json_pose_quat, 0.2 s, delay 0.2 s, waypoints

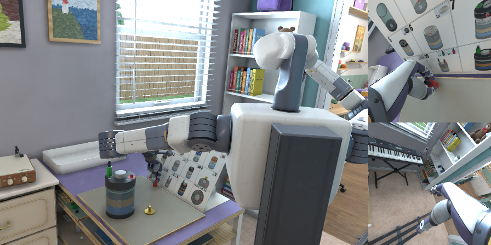R 606 -178 490, 0 0 -100, 100 0 0, 96, tips 15 -12 123, 21 106 124, 4 106 125, -13 107 122, -28 104 102. L 563 414 54, -12 3 -99, -96 23 12, 16, tips 14 -31 124, 24 -60 126, 7 -63 125, -10 -40 61, -21 -39 55. Camera -760 261 710, 97 2 -26, 4 -100 7
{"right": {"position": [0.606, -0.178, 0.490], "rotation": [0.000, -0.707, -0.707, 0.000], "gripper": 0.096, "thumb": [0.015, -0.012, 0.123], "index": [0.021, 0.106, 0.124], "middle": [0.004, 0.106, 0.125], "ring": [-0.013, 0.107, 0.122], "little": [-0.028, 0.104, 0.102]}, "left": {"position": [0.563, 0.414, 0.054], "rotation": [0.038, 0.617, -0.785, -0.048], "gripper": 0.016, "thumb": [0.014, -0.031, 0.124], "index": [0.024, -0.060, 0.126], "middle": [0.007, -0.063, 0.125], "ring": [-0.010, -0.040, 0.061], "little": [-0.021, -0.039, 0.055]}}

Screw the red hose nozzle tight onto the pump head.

{"right": {"position": [0.606, -0.179, 0.490]}, "left": {"position": [0.534, 0.422, 0.141], "rotation": [0.038, 0.614, -0.787, -0.048], "gripper": 0.002, "thumb": [0.016, -0.042, 0.122], "index": [0.023, -0.055, 0.124], "middle": [0.007, -0.060, 0.124], "ring": [-0.010, -0.041, 0.058], "little": [-0.021, -0.040, 0.052]}}
